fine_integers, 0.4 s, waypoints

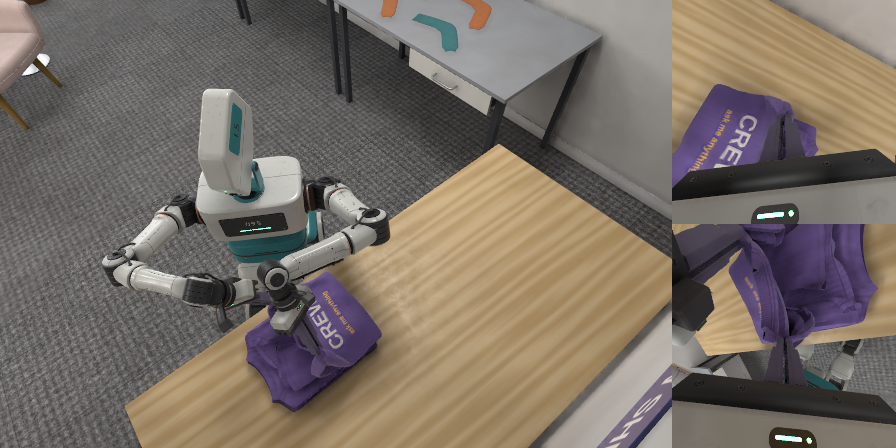R 403 48 1001, -25 47 -84, -3 -88 -48, 4. L 551 169 989, 42 27 -87, 85 -46 26, 6. Base. Camera 945 283 2097, -58 -2 -82, 9 99 -8
40260,4804,100057,-26151,-510,3452,358,55077,16858,98866,-25640,-16237,-8003,575,0,0,0

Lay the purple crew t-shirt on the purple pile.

43793,-382,92370,-27727,2331,5694,207,58566,11732,91928,-23667,-18302,-6223,336,-2,-2,-4
